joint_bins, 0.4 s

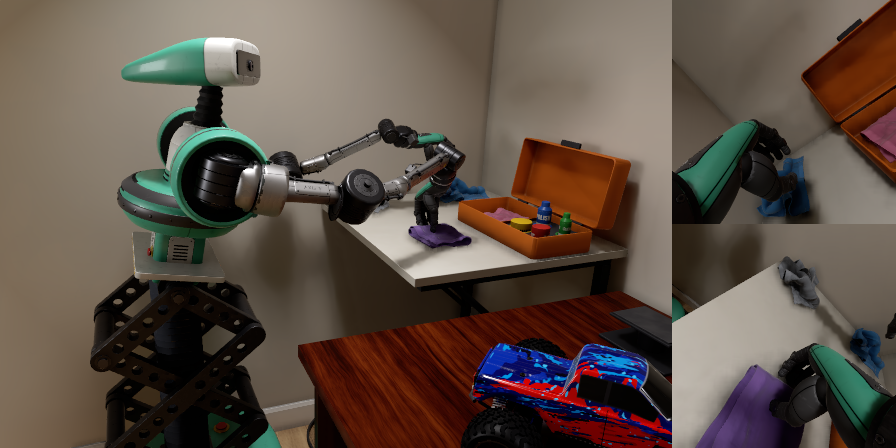R joints 86 3 -48 41 72 -86 -63, 650 -15 23, 6 -14 -99, 0 99 -14, 36, tips 15 22 125, 21 72 125, 4 73 125, -13 73 122, -27 75 109. L joints 73 16 -30 64 14 -49 23, 817 188 145, 54 0 -84, -84 0 -54, 27, tips 15 -25 124, 21 -68 125, 4 -68 125, -13 -69 122, -28 -71 109. Torso joints 189. Base. Camera -102 -1298 498, 33 89 -31, 94 -35 1

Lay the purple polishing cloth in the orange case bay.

128 127 128 126 128 129 126 95 128 128 128 128 128 128 128 127 128 128 128 128 128 128 128 128 128 128 128 128 128 128 73 128 128 128 128 128 128 128 128 128 128 128 128 128 128 128 128 128 128 128
